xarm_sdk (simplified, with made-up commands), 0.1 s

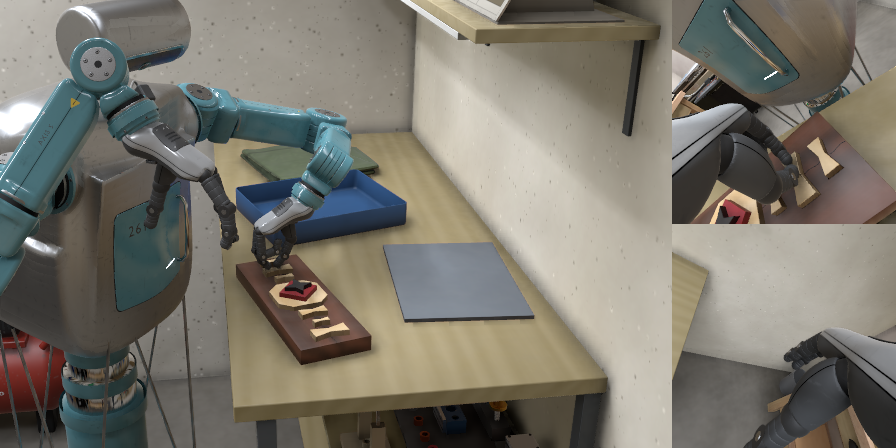R 461 -331 1154, 0 0 -100, 100 0 0, 96, tips 15 -12 123, 21 106 124, 4 106 125. L 318 155 868, -2 0 -100, 67 74 -1, 0, tips 16 -41 119, 17 -59 121, 6 -44 69. Base. Camera 1051 -1197 1588, -38 84 -38, 91 41 1
right.set_servo_cartesian([460.7, -331.2, 1153.7, 179.9, -0.1, 90.0])
right.set_gripper_position(850)
right.move_thumb(15.0, -12.0, 123.1)
right.move_index(21.2, 105.6, 124.3)
right.move_middle(4.0, 106.3, 125.3)
left.set_servo_cartesian([317.6, 154.6, 867.6, -179.2, -0.6, 137.6])
left.set_gripper_position(0)
left.move_thumb(16.4, -41.4, 119.4)
left.move_index(16.6, -59.3, 121.0)
left.move_middle(6.5, -43.9, 69.5)
base.move(0.0, 0.0, 0.0)

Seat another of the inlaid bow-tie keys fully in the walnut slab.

right.set_servo_cartesian([462.3, -329.2, 1153.7, 180.0, 0.0, 90.0])
left.set_servo_cartesian([320.3, 161.5, 853.3, -180.4, -1.0, 137.6])
left.set_gripper_position(141)
left.move_thumb(15.3, -23.3, 124.4)
left.move_index(14.9, -71.8, 126.2)
left.move_middle(6.5, -44.3, 72.0)
base.move(0.1, 0.3, 0.0)
